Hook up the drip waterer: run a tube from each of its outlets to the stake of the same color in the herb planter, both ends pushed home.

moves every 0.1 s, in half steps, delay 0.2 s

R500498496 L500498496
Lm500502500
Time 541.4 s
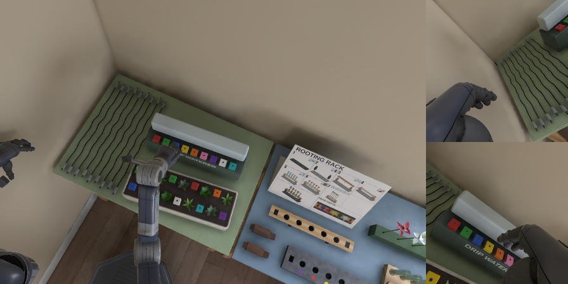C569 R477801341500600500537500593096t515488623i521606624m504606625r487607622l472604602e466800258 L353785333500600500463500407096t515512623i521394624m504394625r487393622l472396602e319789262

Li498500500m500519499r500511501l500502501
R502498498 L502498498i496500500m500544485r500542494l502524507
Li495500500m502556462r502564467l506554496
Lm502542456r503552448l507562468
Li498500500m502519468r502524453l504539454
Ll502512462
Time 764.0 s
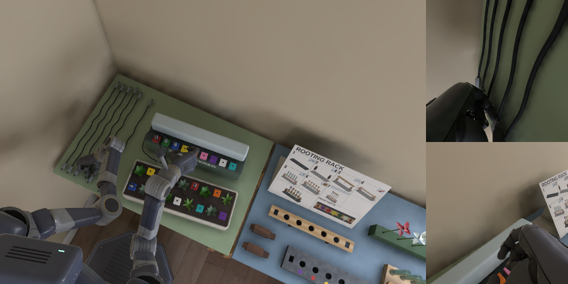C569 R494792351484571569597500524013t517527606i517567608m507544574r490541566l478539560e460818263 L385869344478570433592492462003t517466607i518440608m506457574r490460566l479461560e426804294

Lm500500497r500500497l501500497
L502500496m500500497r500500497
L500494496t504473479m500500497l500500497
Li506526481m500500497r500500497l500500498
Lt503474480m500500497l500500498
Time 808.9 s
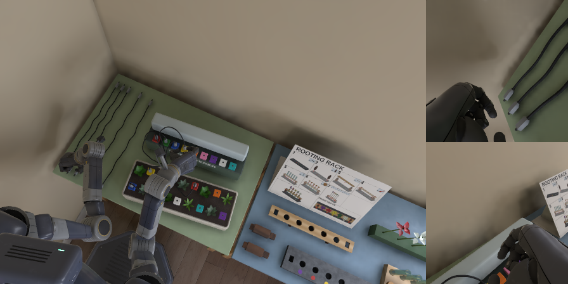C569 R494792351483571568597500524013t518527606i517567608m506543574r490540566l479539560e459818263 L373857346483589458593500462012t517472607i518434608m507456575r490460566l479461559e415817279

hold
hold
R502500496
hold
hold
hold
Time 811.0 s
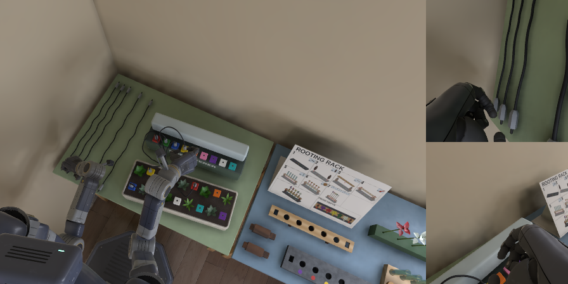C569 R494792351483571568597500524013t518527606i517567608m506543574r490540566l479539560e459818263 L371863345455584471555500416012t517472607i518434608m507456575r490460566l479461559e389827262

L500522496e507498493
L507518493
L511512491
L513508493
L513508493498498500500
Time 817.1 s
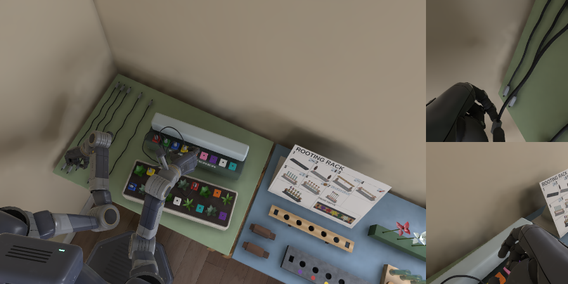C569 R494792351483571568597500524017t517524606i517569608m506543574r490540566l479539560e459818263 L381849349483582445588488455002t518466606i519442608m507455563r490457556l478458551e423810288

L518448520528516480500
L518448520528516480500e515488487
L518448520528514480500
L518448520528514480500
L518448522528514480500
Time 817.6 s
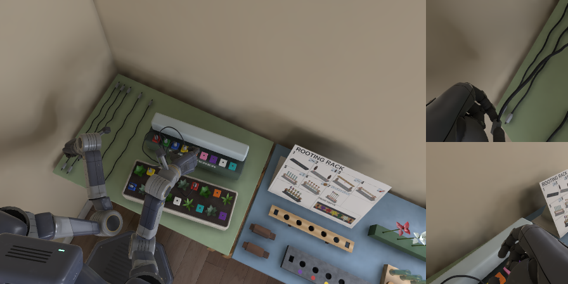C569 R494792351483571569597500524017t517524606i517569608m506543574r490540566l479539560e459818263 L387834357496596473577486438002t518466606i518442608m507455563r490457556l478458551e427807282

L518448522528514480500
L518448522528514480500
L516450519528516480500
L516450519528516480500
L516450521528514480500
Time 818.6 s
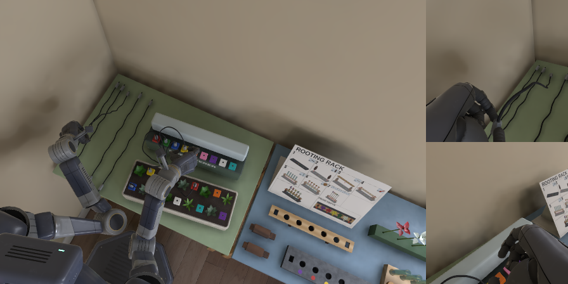C569 R494792351483571568597500524017t517524606i517569608m506543574r490540566l479539560e459818263 L398806371531593521554501416002t518466606i518442608m507455563r490457556l478458551e431802284

L516452521530514480500e499496514
L516452521528516480500e499496516
L516454521528516480500t500491495e498494518
L516456521528514480500t500492496
L516458519526512480500
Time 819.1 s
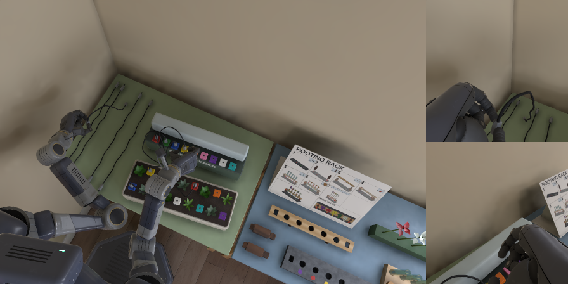C569 R494792351483571568597500524017t517524606i517569608m506543574r490540566l479539560e459818263 L404794378549579536543514411002t518466606i518442608m507455563r490457556l478458551e432801288

L514460519524512482500
L513464517521512484500
L511468515519510488500
R498500498 L511472511517508489500
R490500501500496500500 L509474511515506489500
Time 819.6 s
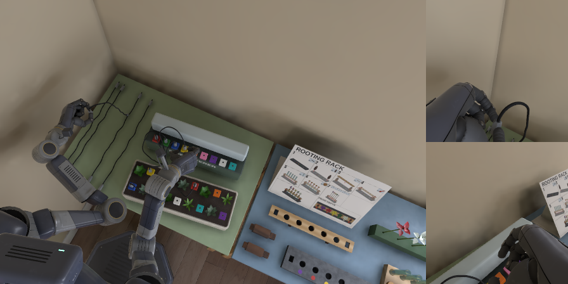C569 R494792351483571568597500524017t517524606i517569608m506543574r490540566l479539560e459818263 L408783384566560545536527411002t518466606i518442608m507455563r490457556l478458551e431800292

R480502504500492500500 L507478509513506489500
R469504507502486500500 L507478507511506491500
R463506509502482500500 L505476506511506493500
R455508512502478500500 L503468506508504495500
R444510515502474502500 L504462502506502497500e508478521
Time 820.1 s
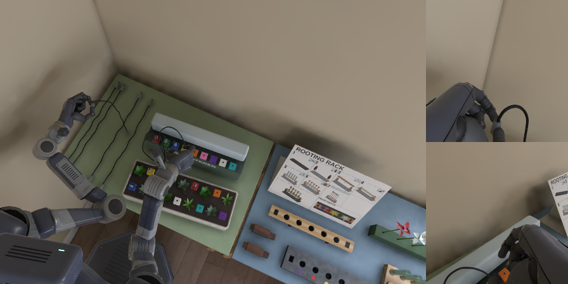C569 R488794353477570567594500533017t517524606i517569608m506543574r490540566l479539560e459819262 L411775388574548548533536413002t518466606i518442608m507455563r490457556l478458551e430800295

R438510519502470502500 L502454500e512470525
R432510520502468500500 L500442498502500498500e509464531
R428512522502466500500 L500424498e511452539
R428514522502464502500 L500410498
R432512522502466502500 L500402498
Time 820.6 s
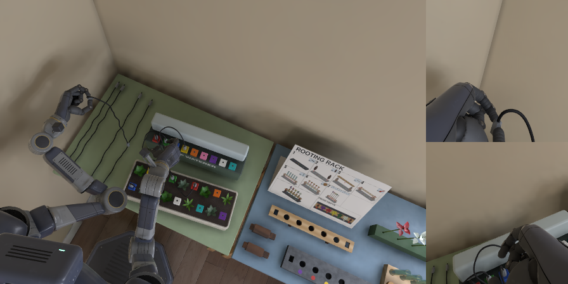C569 R472797358460569560583500555017t517524606i517569608m506543574r490540566l479539560e459819260 L412763389575545548533538414002t518466606i518442608m507455563r490457556l478458551e432794301

R436510521502468502500 L500400496
R440510519502472502500 L498406496
R446508515502474502500 L498416496e499434534
R453506512502478500500 L500430498
R461506511502482500500 L500440496
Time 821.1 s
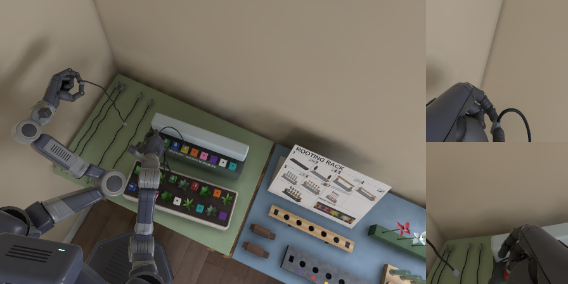C569 R453800364443568546563501578017t517524606i517569608m506543574r490540566l479539560e458819261 L412737389575545548533538414002t518466606i518442608m507455563r490457556l478458551e433777313

R469504509502486502500e491494507 L500454496
R477502506502488502500 L500466498
R488502501 L500480498
hold
R500498498
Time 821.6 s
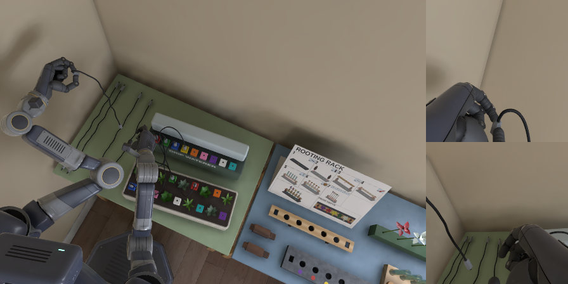C569 R444802366436567538551500586017t517524606i517569608m506543574r490540566l479539560e457818263 L412725389575545548533538414002t518466606i518442608m507455563r490457556l478458551e432765318

hold
L500498496
hold
L503498494
hold
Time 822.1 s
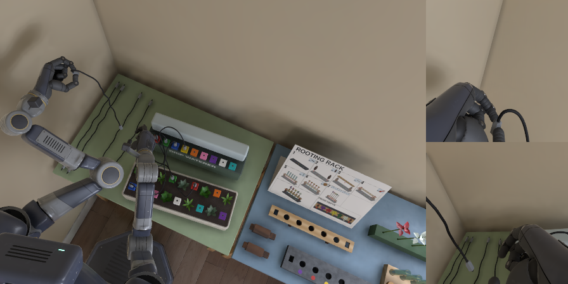C569 R444802366436567538551500586017t517524606i517569608m506543574r490540566l479539560e457818263 L412724389575545548533538414002t518466606i518442608m507455563r490457556l478458551e432765319

hold
hold
hold
hold
hold
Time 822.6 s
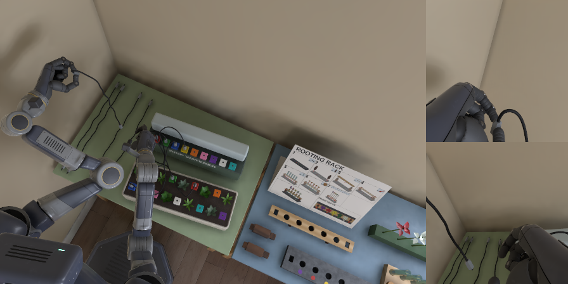C569 R444802366436567538551500586017t517524606i517569608m506543574r490540566l479539560e457818263 L412724388575545548533538414002t518466606i518442608m507455563r490457556l478458551e432765318

hold
hold
hold
hold
hold
hold
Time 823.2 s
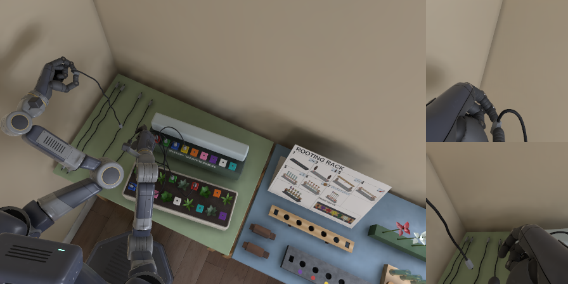C569 R444802366436567538551500586017t517524606i517569608m506543574r490540566l479539560e457818263 L412724388575545548533538414002t518466606i518442608m507455563r490457556l478458551e432765318

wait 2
R496510506
R491524515500500498500
R484534523
R481540529
R481544531500500500500
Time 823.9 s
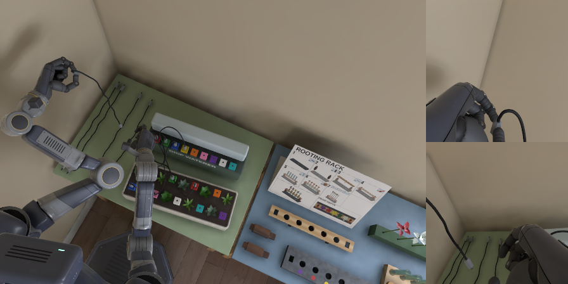C569 R443804368436567538551500586017t517524606i517569608m506543574r490540566l479539560e457818263 L412724388575545548533538414002t518466606i518442608m507455563r490457556l478458551e432765318

R479546532498500498500
R477540530
R478530526
R476516520
R477506514
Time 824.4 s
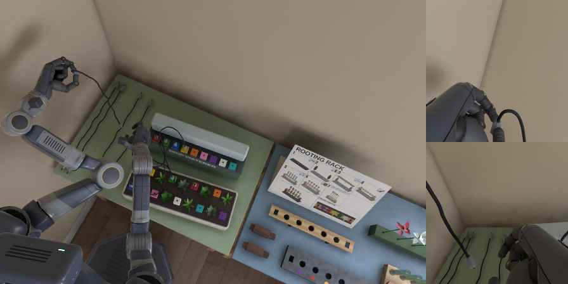C569 R437816377437568537550500586017t517524606i517569608m506543574r490540566l479539560e456817264 L412724388575545548533538414002t518466606i518442608m507455563r490457556l478458551e432765318

R486500505
R496498500
hold
hold
hold
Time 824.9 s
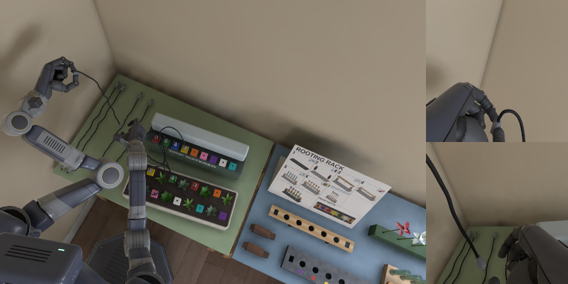C569 R433819381437568537551500586017t517524606i517569608m506543574r490540566l479539560e455815266 L412724388575545548533538414002t518466606i518442608m507455563r490457556l478458551e432765318

hold
R502498496
hold
R502498498
hold
hold
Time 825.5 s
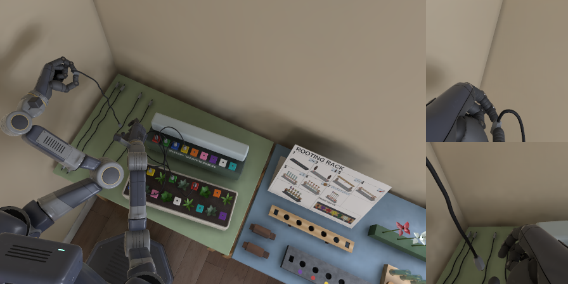C569 R433819381437568537551500586017t517524606i517569608m506543574r490540566l479539560e455815266 L412724388575545548533538414002t518466606i518442608m507455563r490457556l478458551e432765318

R492498501
R483498507
R477500510
R477500512
R479498510
